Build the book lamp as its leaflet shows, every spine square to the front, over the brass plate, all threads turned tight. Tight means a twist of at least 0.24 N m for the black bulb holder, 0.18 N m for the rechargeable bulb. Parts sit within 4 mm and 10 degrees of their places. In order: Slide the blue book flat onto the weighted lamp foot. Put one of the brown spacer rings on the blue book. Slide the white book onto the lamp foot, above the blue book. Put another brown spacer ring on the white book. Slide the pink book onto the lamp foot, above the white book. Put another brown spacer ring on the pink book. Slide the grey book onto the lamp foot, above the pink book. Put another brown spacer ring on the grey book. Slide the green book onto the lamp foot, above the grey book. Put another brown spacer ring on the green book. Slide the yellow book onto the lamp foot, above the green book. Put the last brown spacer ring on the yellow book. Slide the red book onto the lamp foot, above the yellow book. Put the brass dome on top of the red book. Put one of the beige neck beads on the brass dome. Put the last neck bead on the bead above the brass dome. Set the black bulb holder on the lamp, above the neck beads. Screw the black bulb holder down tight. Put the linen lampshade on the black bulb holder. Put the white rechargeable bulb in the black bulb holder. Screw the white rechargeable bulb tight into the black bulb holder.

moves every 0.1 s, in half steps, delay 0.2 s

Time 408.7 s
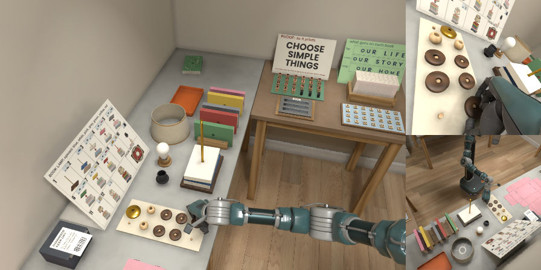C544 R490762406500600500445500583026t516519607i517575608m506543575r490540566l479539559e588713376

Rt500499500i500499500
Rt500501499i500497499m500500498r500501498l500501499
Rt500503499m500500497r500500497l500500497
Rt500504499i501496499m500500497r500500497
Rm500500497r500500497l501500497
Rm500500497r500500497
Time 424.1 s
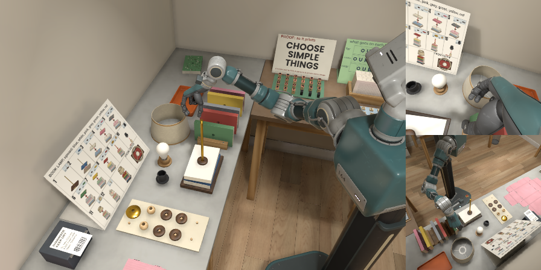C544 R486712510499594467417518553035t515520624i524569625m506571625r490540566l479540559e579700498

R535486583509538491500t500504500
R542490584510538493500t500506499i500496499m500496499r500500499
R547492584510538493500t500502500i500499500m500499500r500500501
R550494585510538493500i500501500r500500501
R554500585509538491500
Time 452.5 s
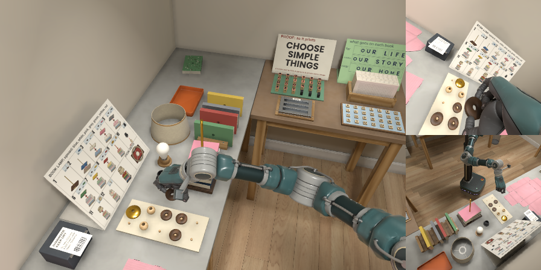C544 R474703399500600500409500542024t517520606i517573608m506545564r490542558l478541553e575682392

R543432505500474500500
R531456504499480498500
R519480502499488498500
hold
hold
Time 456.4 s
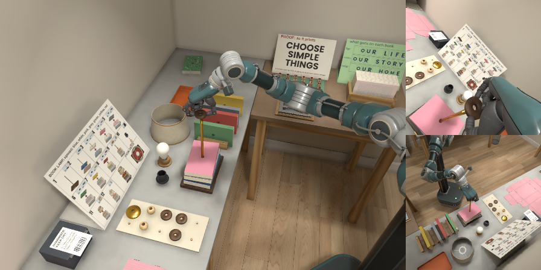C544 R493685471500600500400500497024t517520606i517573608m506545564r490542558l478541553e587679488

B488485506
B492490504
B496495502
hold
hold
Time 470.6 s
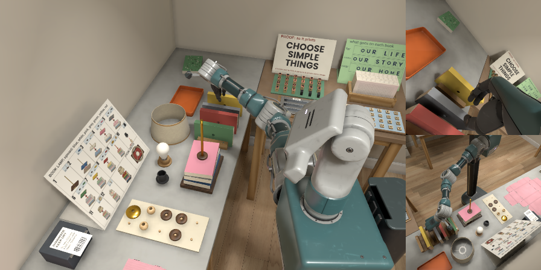C544 R516720542520598494528500596026t515526625i523567626m506567625r490540566l478539560e557681460

R505540497
R505536497
R503532496
R501528497
R501522497
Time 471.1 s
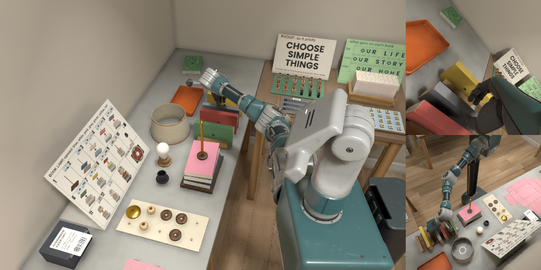C544 R517731542520598494528500596026t515526625i523567626m506567625r490540566l478539560e556686458

R503514496
hold
hold
hold
Rt500506500i500495500m500495500
R503500496
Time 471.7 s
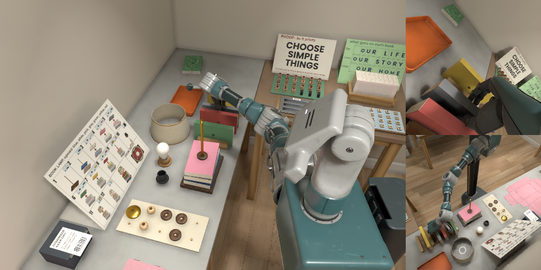C544 R517734542520598494528500596026t515526625i523567626m506567625r490540566l478539560e556687458

Rt500506500i500494500m500495500
R503502496t500502499i500498499m500499499
Rt501514495i499493497m500494497r500500498l500500499
Rt503527489i498487495m500488494r500500497l501500497
Rt504535485i498483494m499484493r500500497
Rt504533485i498482494r500500497l501501497
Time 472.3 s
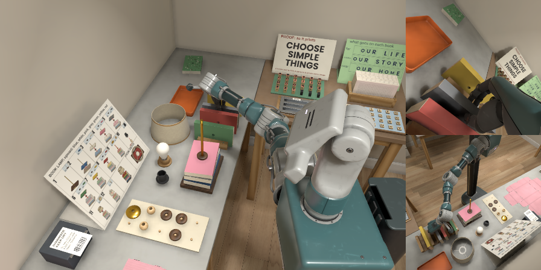C544 R517735542520598494528500596016t515531624i523563625m506563625r490540565l478539559e556687457

R502494495r500500497
R502472495r500500497l500500498
R503444496r500500497l500500498
R501414497
R500398496r500501497l500501498
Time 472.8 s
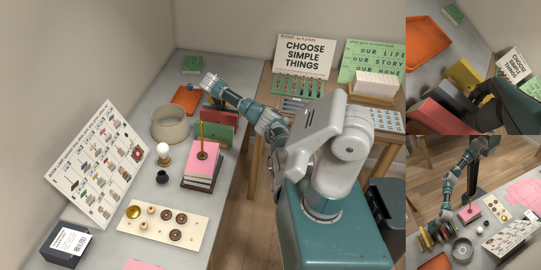C544 R517732542520598494528500596015t515532624i525562626m506562625r490540561l479540555e557686458

R502392495t504531486i496483493m500485493l500501498
R502392495e496448518
R493394486496496500500r500501499l500501498
R478396475489490501500
R460410457482492505500
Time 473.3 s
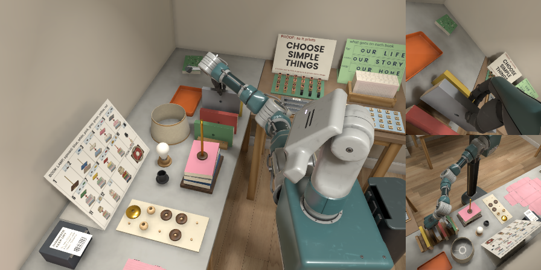C544 R516706542520598494527500596015t515533624i523562625m507562625r490541557l478541552e557675462

R444424443478498505500r499501499
R436436431476506505500
R436442427474512506500
R438450426471518508500e472354494
R440454425470522511500
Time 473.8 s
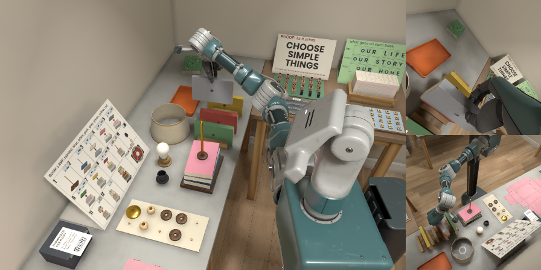C544 R502686529516596478525518595015t515533624i523562625m507562625r490542556l478542551e551653465

R435460425469522514500
R437466429470524515500
R445472436471526514500
R452476441471528514500
R459480445472528516500
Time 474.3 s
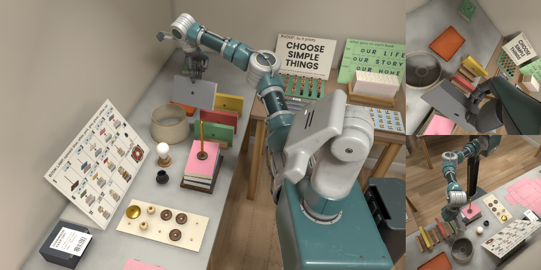C544 R485675510500588452539544581015t515533624i523562625m507562625r490542556l478542551e540632461

R463484449473528518500
R469488453476528519500
R474490457476528519500
R477492460479528520500
R478492462480528522500
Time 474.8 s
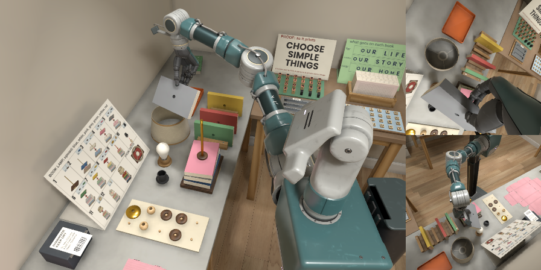C544 R473670497474573437548566557015t515533624i523562625m507562625r490542556l478542551e538632461

R482494464480530523500
R486496467482530522500
R487500471482528522500
R490502471485528523500
R492504475488526524500
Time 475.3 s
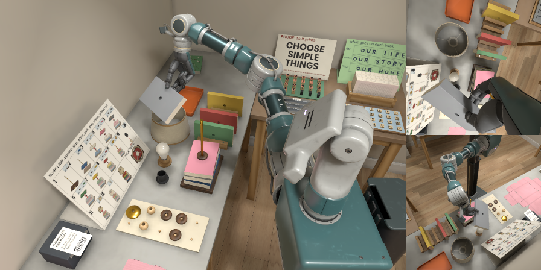C544 R466668489445555437546583532015t515533624i523562625m507562625r490542556l478542551e548643464

R494502479488524522500
R495502482491518518500
R497500486494514514500t504532486i498482493m499484493r500501500
hold
hold
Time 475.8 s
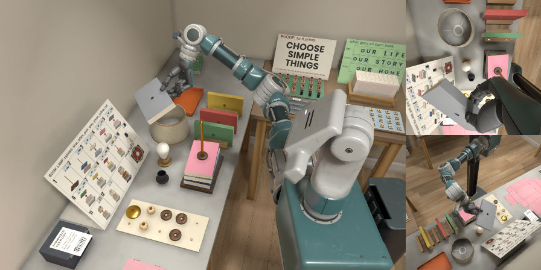C544 R462669484425537446535593515015t515533624i523562625m507562625r490542556l478542551e554662464

hold
hold
R505498497
Rt504531487i497483494m498485493
hold
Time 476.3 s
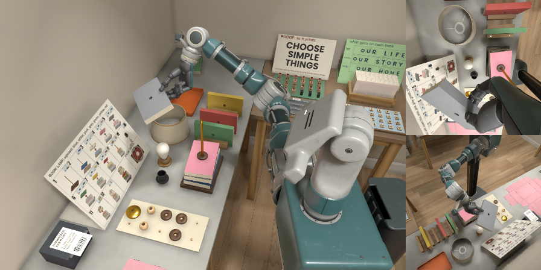C544 R462669484423535447533593513015t515532624i524562625m507562625r490543556l478542551e554663464

hold
B499504496
B496514486
B492529471
B488544457
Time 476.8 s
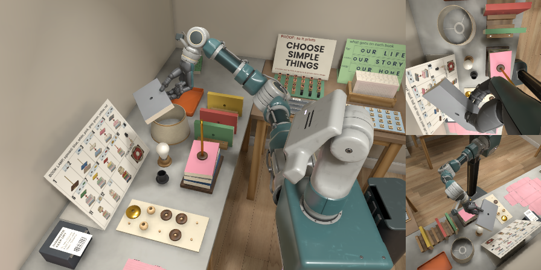C544 R463669484423535447533593513015t516533624i523563626m506562625r490543556l478542551e556663462

Rt503530487 B486554448
B486558444
B487556446
B489548453
B491535465
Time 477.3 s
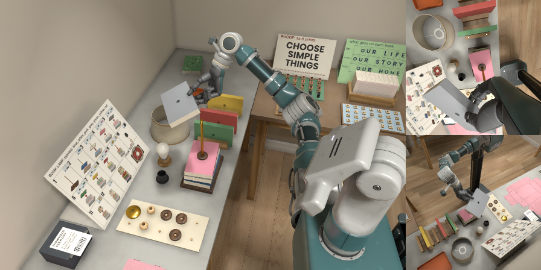C544 R495668473415535461535594508015t516532624i523563626m506562625r490543556l478542551e584663435

B495520480
hold
hold
R497500499
hold
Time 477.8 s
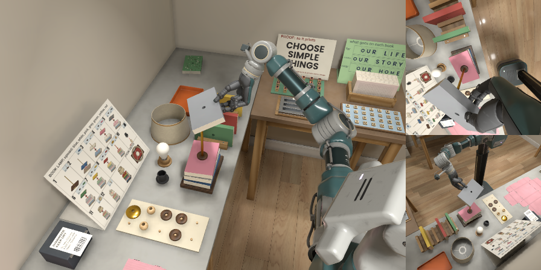C544 R510669467412535469535594504015t516532624i523563626m506562625r490543556l478542551e592663424

hold
hold
hold
hold
hold
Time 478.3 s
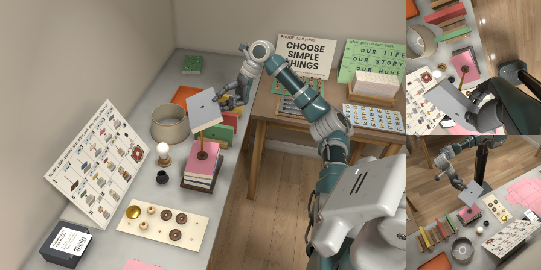C544 R509669467412535469535593504015t516532624i523563626m506562625r490543556l478542551e592663424

hold
R501498493500504504500t502530487i498483493m499486494
R497500490501510511500
R496504488499518516500
R495506487499522521500
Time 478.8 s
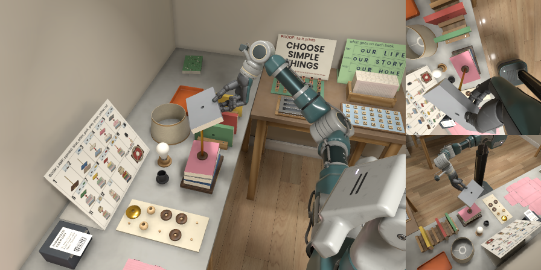C544 R509669467410533470534594503015t515532624i523562625m506562625r490543556l478542551e593666423

R493508486501524524500t503532485i498482493m500485493
R493508486502524526500
R495510487501524524500
R498510487503524523500
R500508491504522521500
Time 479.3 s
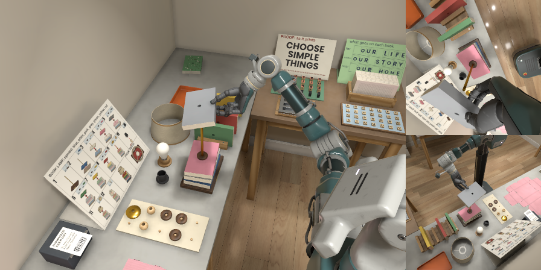C544 R506671465402517487518598499015t515532624i525562625m507563625r490543556l478542551e595681419

R500506491504518516500t504532486i496484494
R499504494502512513500
R500502496502506508500
hold
R503498496501502502500
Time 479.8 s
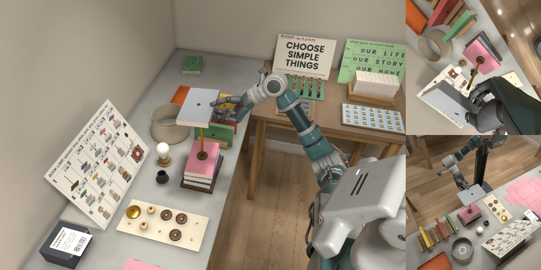C544 R506673464400501506501600500015t515532624i525562625m507562625r490543556l478542551e596696411

Rt504531487
hold
hold
hold
R499496498
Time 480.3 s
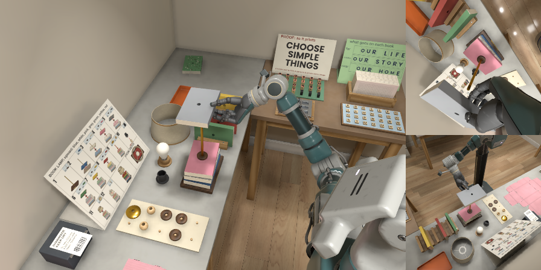C544 R506673464400500507500600500015t515532624i524562625m507562625r490543556l478542551e596696411

hold
hold
hold
R505516497498500505500m499486494
R510534497496500511500
R515548499496500513500
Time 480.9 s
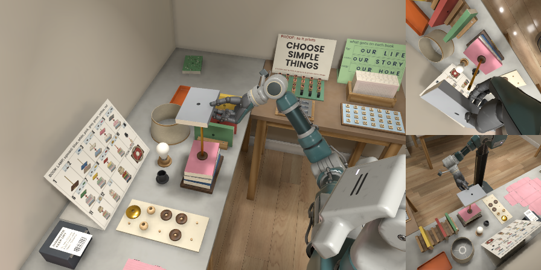C544 R505673465400500507500600500015t515532624i524562625m507562625r490543556l478542551e596697410

R517546498496500515500e507542465
R515542499496500513500
R511534499496500511500t505530487i497484494m498486494
R503522496
R496512496
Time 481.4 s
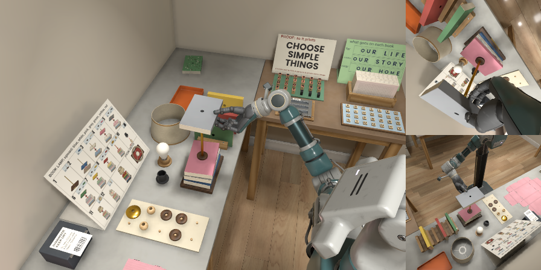C544 R509684465401489507489599496015t515532624i524562625m507562625r490543556l478542551e597707402

R493504495t504531486
R494502496
R496502496
R498502496
R500502496502500495500
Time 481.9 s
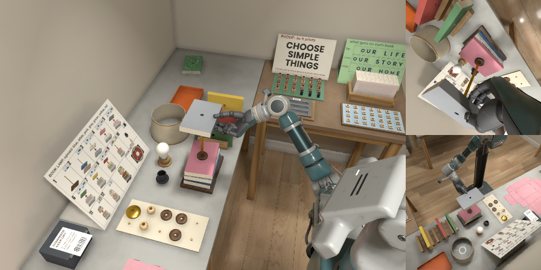C544 R508687465401488507488599495015t516532624i524562625m506562625r490543556l478542551e597709401

R503504496503500492500
R503502496503500492500
Rt504532486i497483494
R501496497
hold
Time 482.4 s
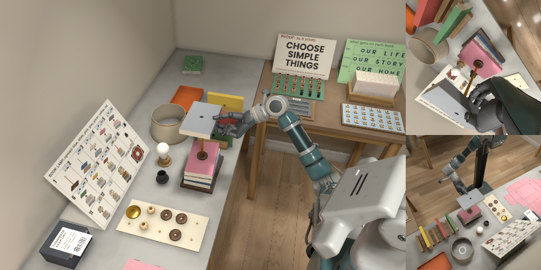C544 R508689464400493507493600496015t516532624i524562625m506562625r490543556l478542551e598707402

R501498497t503525490i497487495m500489495
R501500497t501509498i499495499m500496499
R501502497t500499500i500501500m500501500
R501502497501500497500t500499500i501501500
R501504497503500492500t500499500i500502500m500502500
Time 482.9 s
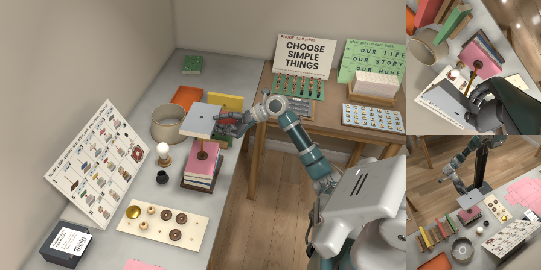C544 R508689465400493507493600497017t516531625i524563625m506562625r490543556l478542551e598707402

R498506496504500487500t500499500i500502500m500502500
R498514496504500482500t500494499i500505500m500506500r500499501l500499501
R498532496501500484500t499490499i500511499m500513500r500500503
R498554496498500487500t499490500i499513499m500514500r500499504l501498505
R497574499496500488500t499494500i499510499m500508500l501499504
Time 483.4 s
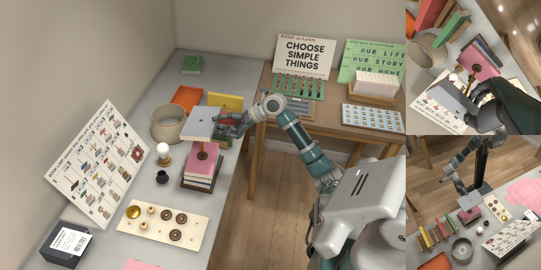C544 R507692464400503507503600499028t516526624i525569626m506569625r490542557l478541551e599705404

R497584499496500488500i499506500r500497504
R497584499498500487500i500498501r500498504l501499503
R499578498498500487500i500495501m500498500
R499562498498500492500i500493500m500498500r500500502l500499502
R499548498i500494500m500496500r500500502l500500502
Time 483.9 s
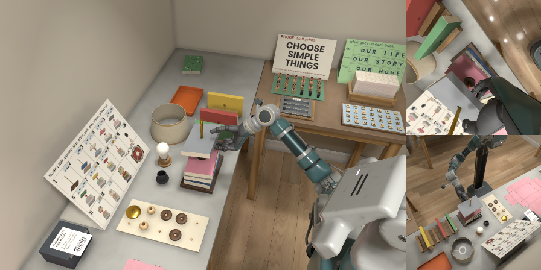C544 R507711465401513507513599496047t515518624i524581625m506580625r490540563l479539556e600707401

R501536497499500498500
R501530497i500498500
R502516499m500498500
hold
R501498497
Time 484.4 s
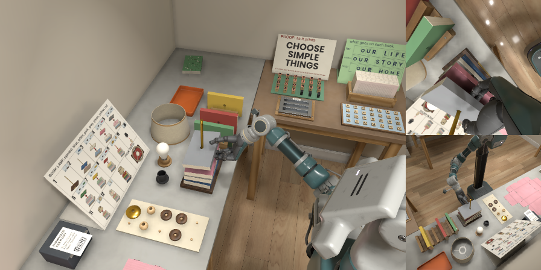C544 R506724465402517506517598495042t515518624i524574626m506576625r490540566l479539559e599710399

Ri500501500
R501500497
R507504496
R513510495
R521510494e515500490
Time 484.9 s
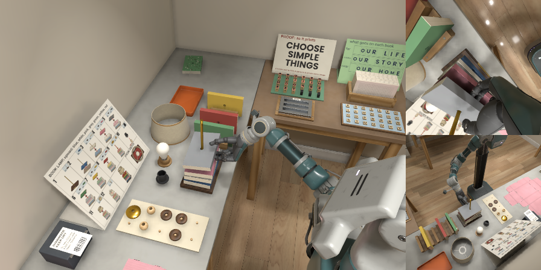C544 R507725465402517506517598495042t515518624i524575626m506576625r490540566l479539559e599710398

R528506493
R540496491
R550482488500498500500
R549460482500488500500m500501500
R538442474498474501500
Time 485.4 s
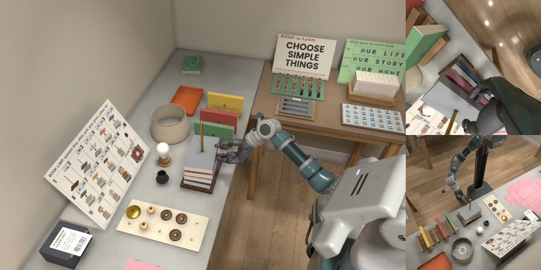C544 R514726463402517506517598495042t515518624i524575626m506575625r490540566l479539559e605711395

R513430464498464501500
R486428454503460501500
R459430445507460501500
R439436437510460502500
R426448434513462500500
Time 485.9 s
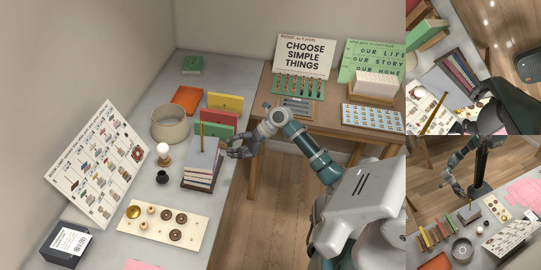C544 R519712456403517484517599499042t515518624i524575626m506576625r490540566l479539559e607705398

R417462434518464500500
R415476438520466499500
R416488440521466498500e468458543
R418500445525468496500
R422512448527472495500
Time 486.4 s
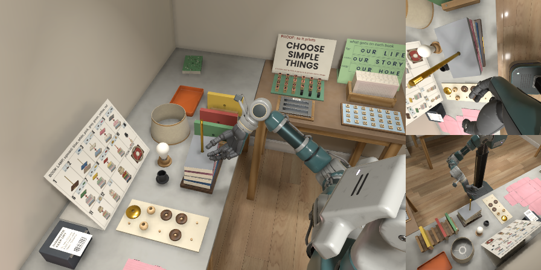C544 R498700437414522453514597520042t515518624i524575626m506576625r490540566l479539559e598695411

R427522454529474495500
R434530457530474494500
R441536463532476493500
R448540468532478493500e452486515
R457540472531482491500
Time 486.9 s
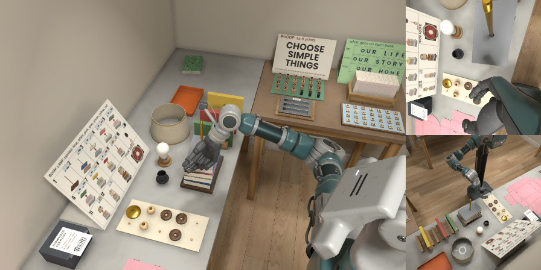C544 R479706424430540441511588547042t515518624i524575626m506576625r490540566l479539559e587683420

R463540476529484490500
R472534480523486493500
R482524487517490494500
R492512493510496497500
hold
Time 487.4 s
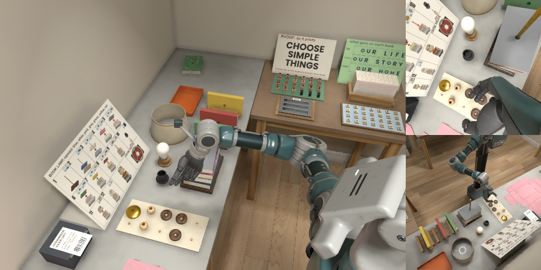C544 R470717419443559443508573568042t515518624i524575626m506576625r490540566l479539559e576686421

hold
hold
hold
Rt500497501i499505501m500495498
Rt500488502i497515502m499480487
Rt500478500i495522500m499473471
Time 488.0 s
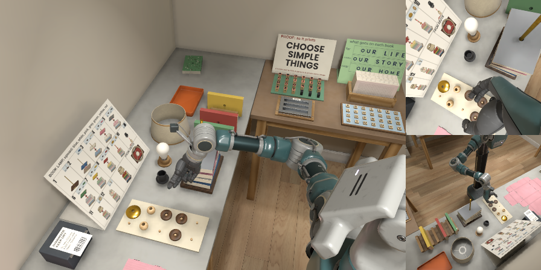C544 R469718418444561444508571570043t515517624i524577626m506574625r490540566l479539559e576686421

Rt500476498i494521498m500476457
Rt500482497i494515496m501488469
Rm501499484
Rm500500493
hold
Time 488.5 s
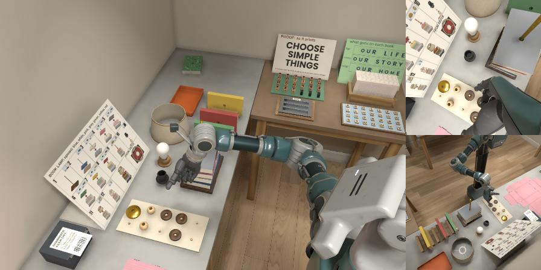C544 R469718418444561444508571570071t515488623i515605624m506544579r490540566l479539559e576686421

hold
hold
hold
R495508494505496497500t500502501i500492502
R488520490512492494500t500508502i500486502
R482532487522490491500t500512501i500483496
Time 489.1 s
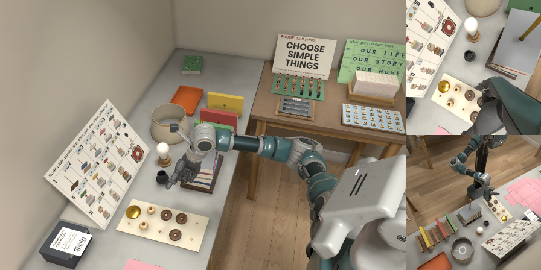C544 R469718418445562444508570571070t515488623i515604624m506543575r490540566l479539559e575687421

R479538486528488488500t500513501i500488492
R481542485530486485500t501509500i501489485
R482542487530484485500i500496492
R485540488529486483500t500501497i500496493
R487540488531488482500t500505492
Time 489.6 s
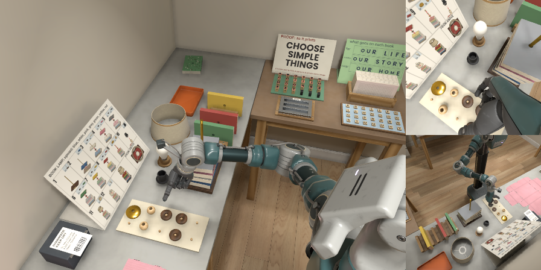C544 R464729416460580455505551586043t515504625i516580612m506543575r490540566l479539559e565692418

R487538488531488482500t500511484
R488536490531486482500t501511492i500498499m500500499
R491532491530488480500t500510502i501491497m500500497r500501498l500501498
R494530492528488479500t499498501i500501500m501500500r500501500l500500501
R495528491528490479500t500498493m500500501r500500501l500500501
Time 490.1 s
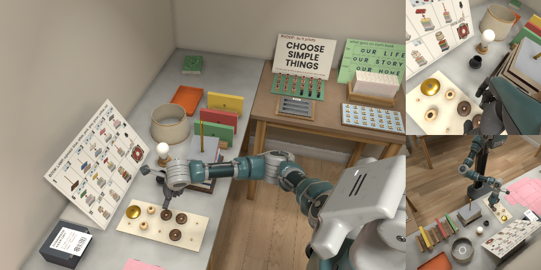C544 R461740414479595475501525597027t516517615i516575608m506543573r490540565l479539559e554696414

R496524493528490479500i499505501
R496518493525492483500
R497514495520492486500
R500510496512494489500
R501504497510498493500
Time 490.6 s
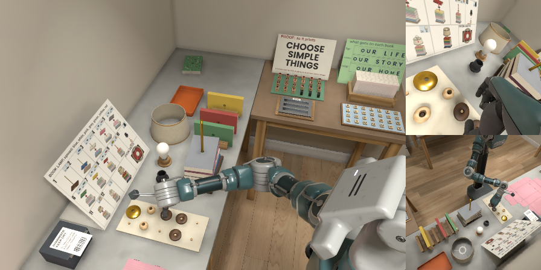C544 R461746414497600496495504600031t516515608i516579609m506543574r490540566l478539560e545698410

hold
R500500496
hold
hold
R502518499
R502538499
